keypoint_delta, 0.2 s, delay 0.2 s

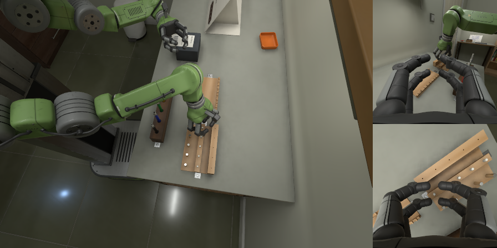R 46 645 241, 25 94 -23, -67 0 -75, 13, tips 18 -15 130, 18 14 131, -18 13 130, -18 -13 130. L -52 527 551, 44 0 -90, -90 0 -44, 18, tips 18 17 147, 18 -17 147, -18 -17 147, -18 17 146. Base. Camera 716, -4 93 37, 100 5 0

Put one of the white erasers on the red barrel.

R503518500503500503497500497t500500500i500501500m500501500r500499500 L500500500504500502496500498t500500500i500500500m500500500r500500500 B500500500
